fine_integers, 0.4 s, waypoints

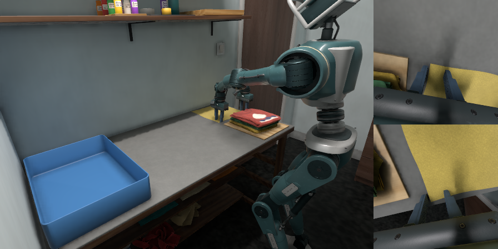R 519 -299 20, 2 -2 -100, 98 -18 3, 34. L 561 -51 19, 4 -1 -100, 98 -18 4, 34. Base. Camera -189 1084 570, 62 -68 -40, -75 -66 -4
51855,-29918,2023,23933,19884,56,3410,56112,-5112,1885,23845,19967,398,3428,0,0,0

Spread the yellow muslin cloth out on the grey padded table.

51856,-29924,1443,23914,19870,88,3410,56088,-5122,1289,23830,19958,413,3428,5,9,1
